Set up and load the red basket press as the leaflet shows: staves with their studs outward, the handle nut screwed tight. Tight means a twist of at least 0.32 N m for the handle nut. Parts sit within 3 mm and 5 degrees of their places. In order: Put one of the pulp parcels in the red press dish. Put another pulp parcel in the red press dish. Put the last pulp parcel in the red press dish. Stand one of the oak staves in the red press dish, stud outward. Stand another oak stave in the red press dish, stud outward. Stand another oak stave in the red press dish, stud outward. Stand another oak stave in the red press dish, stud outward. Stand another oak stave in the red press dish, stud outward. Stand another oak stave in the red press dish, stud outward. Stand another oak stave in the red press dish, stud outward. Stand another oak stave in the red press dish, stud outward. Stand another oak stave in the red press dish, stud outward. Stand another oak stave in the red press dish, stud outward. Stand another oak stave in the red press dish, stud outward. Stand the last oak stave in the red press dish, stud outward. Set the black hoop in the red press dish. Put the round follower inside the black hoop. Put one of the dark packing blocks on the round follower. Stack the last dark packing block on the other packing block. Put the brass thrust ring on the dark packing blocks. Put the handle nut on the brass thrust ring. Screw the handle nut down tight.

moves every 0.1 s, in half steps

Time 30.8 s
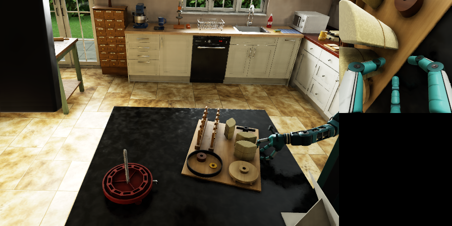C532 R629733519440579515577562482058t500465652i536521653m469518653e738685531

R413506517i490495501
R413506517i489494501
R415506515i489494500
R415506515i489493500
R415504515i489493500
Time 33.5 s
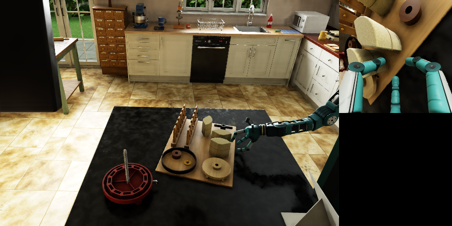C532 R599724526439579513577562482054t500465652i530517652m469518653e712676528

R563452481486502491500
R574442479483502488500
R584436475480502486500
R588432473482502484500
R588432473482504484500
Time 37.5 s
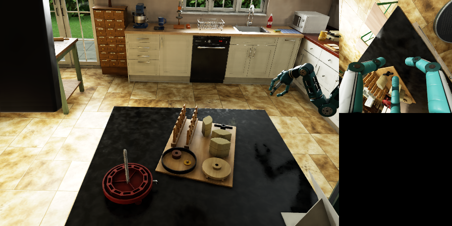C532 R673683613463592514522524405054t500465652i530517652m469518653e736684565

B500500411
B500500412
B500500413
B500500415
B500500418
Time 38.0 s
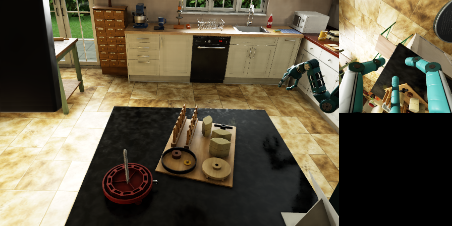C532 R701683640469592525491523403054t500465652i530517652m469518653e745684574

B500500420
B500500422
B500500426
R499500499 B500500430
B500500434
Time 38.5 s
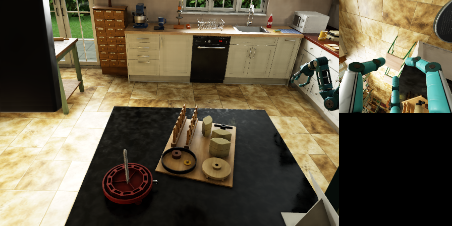C532 R731683655477592533465524409054t500465652i530517652m469518653e755684580

B500500438
B500500443
B500500448
B500500453
B500500458
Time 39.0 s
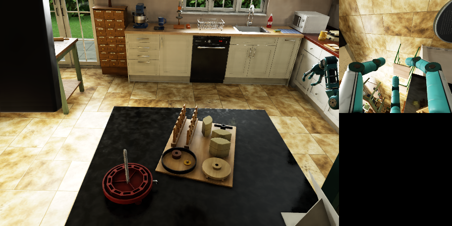C532 R755683661484592537447524418054t500465652i530517652m469518653e763684582

B500500465
R497500500 B500500470
B500500476
B500500482
B500500489
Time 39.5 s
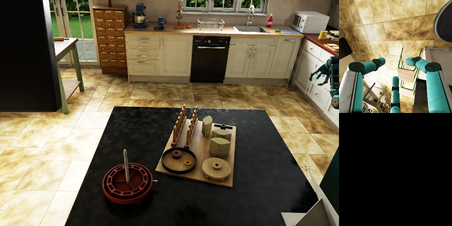C532 R768683661488592538439524424054t500465652i530517652m469518653e768684583

B500500495
B503500499
B509500500
B516500501
R500502506500500500500 B524500501
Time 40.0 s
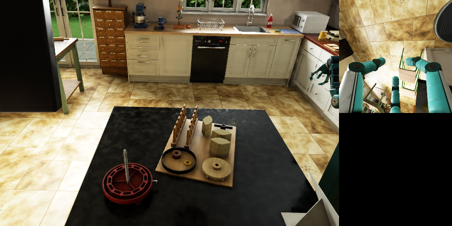C532 R769682664488592539438524425054t500465652i530517652m469518653e768684586

B532500501
B539500501
B545500501
B550500501
B556500501
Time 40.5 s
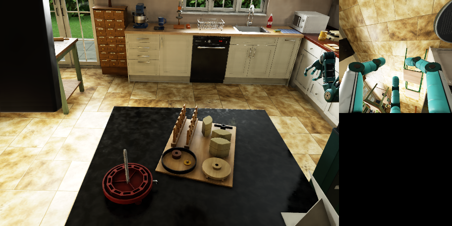C532 R768682686488591539438524425054t500465652i530517652m469518653e767684607

B561500502
R499502504 B565500502
B568500502
B571500502
B573500502
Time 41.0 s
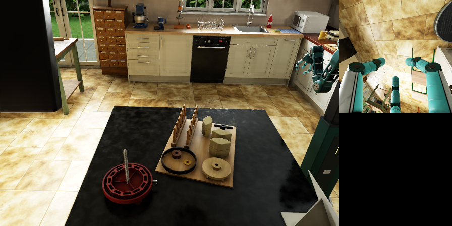C532 R766683721488592538439524425054t500465652i530517652m469518653e766684642

B574500502
B575500502
B574500501
B572500501
B570500502
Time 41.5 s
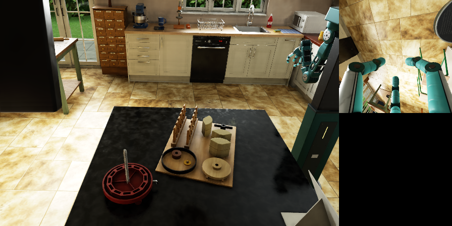C532 R764683760488592538439524424054t500465652i530517652m469518653e764684681

B568500502
B564500502
B559500501
B553500501
B548500501
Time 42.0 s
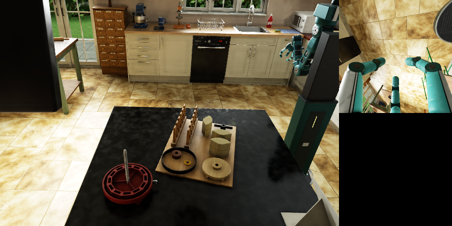C532 R762683793488592538440524424054t500465652i530517652m469518653e763684713

B542500501
B536500501
B528500501
B521500500
B513500500
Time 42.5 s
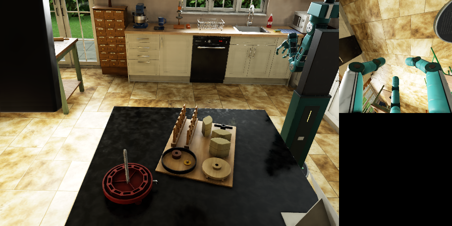C532 R761683810488592538440524424054t500465652i530517652m469518653e762684731

B506500500
B503500501
B504500502
B508500505
B512500508
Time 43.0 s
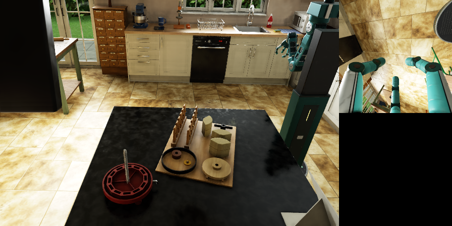C532 R760682812487591538440524423054t500465652i530517652m469518653e762684734

B516500511
B519500513
B522500515
B526501518
B529501520
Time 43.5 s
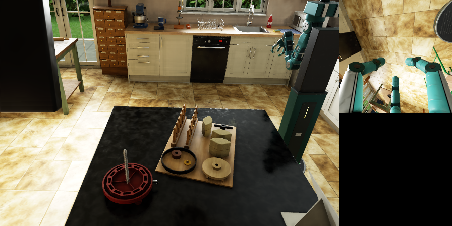C532 R753683823485591538444524420054t500465652i530517652m469518653e759684744

B533501521
B536501522
B539501525
B542501528
B546501530
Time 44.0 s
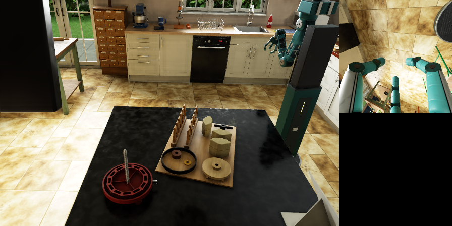C532 R740683841482592536452524416054t500465652i530517652m469518653e752684763

B549502532
B551502534
B554502535
B557502535
R497500500 B559502538
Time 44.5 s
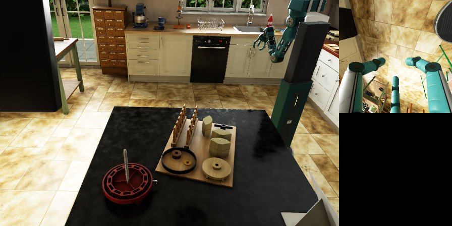C532 R718683864478592534463524410054t500465652i530517652m469518653e740684788

B561502540
B563503542
B566503543
B568503544
B569503544
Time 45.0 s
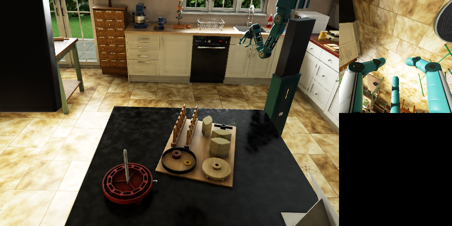C532 R691682885473591530476524406054t500465652i530517652m469518653e721684817

B571503546
B573503547
B574504548
B575504549
B576504548
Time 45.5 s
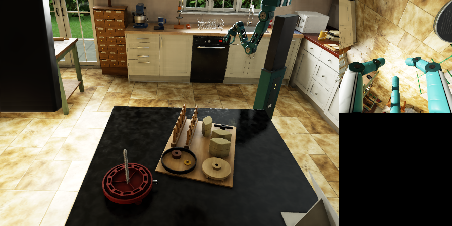C532 R648683909468592524494524403054t500465652i530517652m469518653e694684845

B577504549
B578504550
B578504550
B578504551
B578504551
